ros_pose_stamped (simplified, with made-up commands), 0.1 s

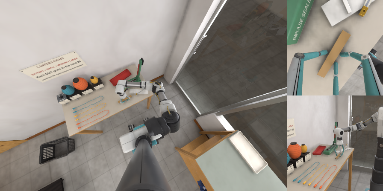R 462 43 11, 0 0 -100, -100 -10 0, 43, tips 0 -36 199, 19 14 198, -19 14 198. Base. Camera 30 -26 1131, 33 -13 -93, -38 -93 0
pose: {position: {x: 0.4619, y: 0.0432, z: 0.0110}, orientation: {x: 0.740, y: -0.672, z: -0.001, w: 0.001}}
gripper: {position: 0.0432}
thumb: {thumb_x: 0.0000, thumb_y: -0.0364, thumb_z: 0.1989}
index: {index_x: 0.0193, index_y: 0.0141, index_z: 0.1976}
middle: {middle_x: -0.0190, middle_y: 0.0141, middle_z: 0.1976}
base: {forward: 0.0000, left: 0.0000, turn_left: 0.000}

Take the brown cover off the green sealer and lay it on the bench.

pose: {position: {x: 0.4617, y: 0.0428, z: 0.0112}, orientation: {x: 0.740, y: -0.672, z: -0.001, w: 0.001}}
gripper: {position: 0.0539}
thumb: {thumb_x: 0.0000, thumb_y: -0.0377, thumb_z: 0.1995}
index: {index_x: 0.0272, index_y: 0.0157, index_z: 0.1994}
middle: {middle_x: -0.0265, middle_y: 0.0163, middle_z: 0.1987}
base: {forward: 0.0001, left: 0.0000, turn_left: 0.000}
